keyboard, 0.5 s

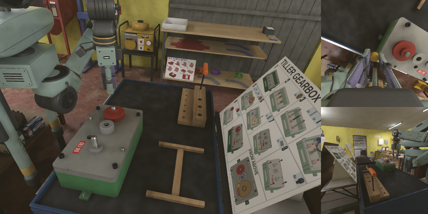R -154 333 572, 0 100 1, 26 1 -97, 22. Base. Camera 480, 3 58 81, 100 -6 0

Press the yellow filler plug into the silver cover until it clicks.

> a16 r12 s113 x21
